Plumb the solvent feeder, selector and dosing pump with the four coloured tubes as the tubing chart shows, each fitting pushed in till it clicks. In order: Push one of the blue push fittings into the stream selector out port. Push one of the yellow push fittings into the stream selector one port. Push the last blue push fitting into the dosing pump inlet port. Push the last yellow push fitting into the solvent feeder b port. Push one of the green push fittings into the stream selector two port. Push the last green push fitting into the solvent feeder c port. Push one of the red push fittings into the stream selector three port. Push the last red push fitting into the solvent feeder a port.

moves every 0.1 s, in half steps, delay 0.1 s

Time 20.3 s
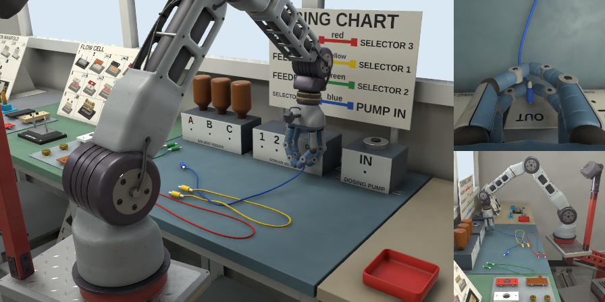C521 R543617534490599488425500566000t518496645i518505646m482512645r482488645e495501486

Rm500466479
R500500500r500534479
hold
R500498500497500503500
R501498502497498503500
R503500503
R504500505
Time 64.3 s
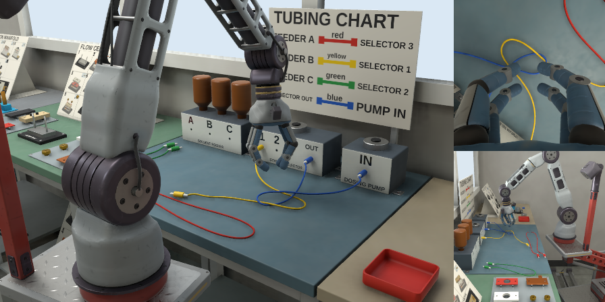C521 R516607509506598480403501475023t518480647i518520647m482520647r482480647e469483465

R386502510501434502500
R384502508501436502500
R387508509498436501500
R389516507498436501500
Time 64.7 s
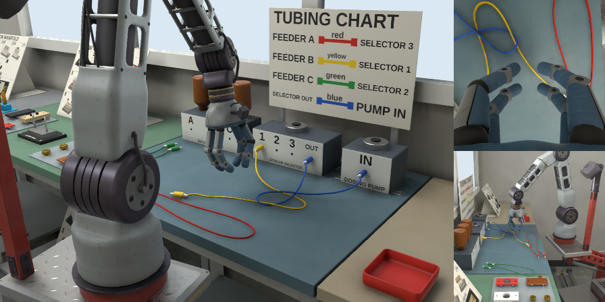C521 R493607510514598485424500435023t518480647i518520647m482520647r482480647e457479459

R394526508498438501500
R406534506501442502500
R427538506501452502500
R451534504501464502500
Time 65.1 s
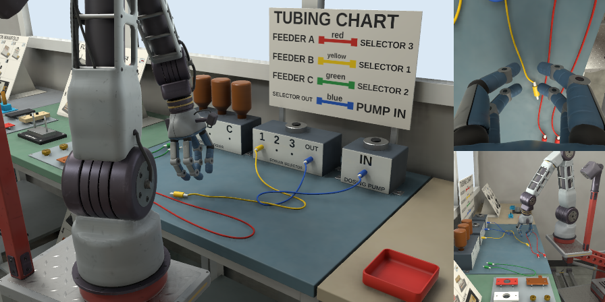C521 R474613511519598491456500410023t518480647i518520647m482520647r482480647e451479458

R471526503500478503500
R487512500500490503500
hold
hold
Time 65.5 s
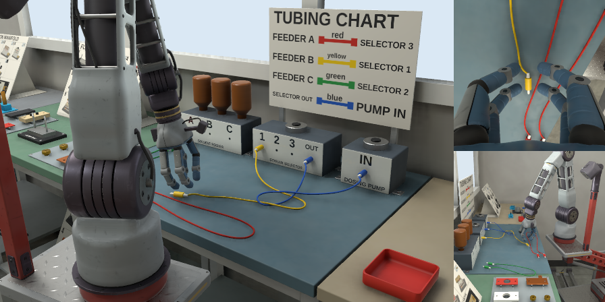C521 R471617512519598493466500406023t518480647i518520647m482520647r482480647e450479460

hold
R505512503t500502500i500498500m500498500r500502500
R509526505r500502499
R509538505t500508497i500489496m500489496r500512496
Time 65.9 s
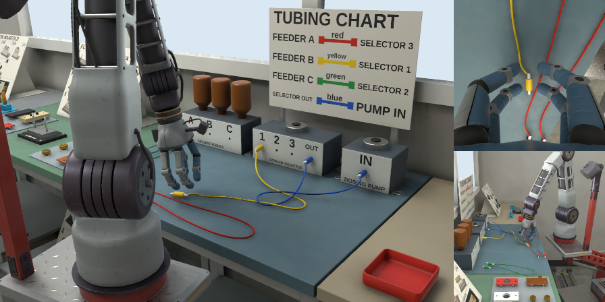C521 R472619512518598493466500406021t518481647i518518647m482519647r482481647e451480463

R505538503t500502500i500499500m500499500r500502500
R501532502t500503499i500496499m500495499r500504499
R500524500t500509497i500488496m500488496r500511496
Rt500511496i500485494m500485494r500514494
